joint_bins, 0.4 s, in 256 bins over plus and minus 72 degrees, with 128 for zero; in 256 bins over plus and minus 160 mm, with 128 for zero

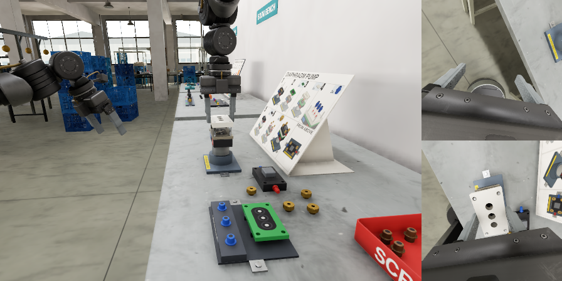R joints 83 8 -111 62 -67 3 106, 599 -131 145, 0 0 -100, 65 -76 0, 57. L joints -6 2 -16 121 0 -90 16, 427 157 111, 40 -11 -91, -3 -99 11, 110. Torso joints 913. Base. Camera -7 -512 298, 79 54 -29, 56 -83 -2

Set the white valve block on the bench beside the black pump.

137 139 131 158 123 125 145 110 128 128 128 129 128 127 128 255 126 128 128 128
